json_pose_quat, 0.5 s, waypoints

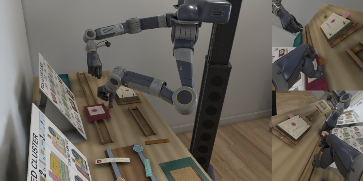R 525 55 92, 5 3 -100, -55 84 0, 20, tips 16 23 106, 17 72 107, 6 44 74, -10 40 66, -21 39 59. L 415 236 35, 14 4 -99, -51 86 -4, 26, tips 16 -19 106, 16 -75 108, 6 -43 74, -10 -40 66, -22 -39 59. Base. Camera 134 1258 639, 12 -89 -44, -99 -16 4
{"right": {"position": [0.525, 0.055, 0.092], "rotation": [0.026, -0.286, 0.958, 0.006], "gripper": 0.020, "thumb": [0.016, 0.023, 0.106], "index": [0.017, 0.072, 0.107], "middle": [0.006, 0.044, 0.074], "ring": [-0.010, 0.040, 0.066], "little": [-0.021, 0.039, 0.059]}, "left": {"position": [0.415, 0.236, 0.035], "rotation": [0.071, -0.266, 0.961, -0.001], "gripper": 0.026, "thumb": [0.016, -0.019, 0.106], "index": [0.016, -0.075, 0.108], "middle": [0.006, -0.043, 0.074], "ring": [-0.010, -0.040, 0.066], "little": [-0.022, -0.039, 0.059]}, "base": [0.000, 0.000, 0.000]}

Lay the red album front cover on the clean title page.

{"right": {"position": [0.525, 0.054, 0.092], "gripper": 0.019, "index": [0.016, 0.072, 0.107], "little": [-0.021, 0.039, 0.060]}, "left": {"position": [0.416, 0.237, 0.008], "rotation": [0.037, -0.266, 0.963, 0.005], "thumb": [0.016, -0.018, 0.106], "index": [0.017, -0.075, 0.108], "ring": [-0.010, -0.040, 0.065], "little": [-0.021, -0.039, 0.059]}}
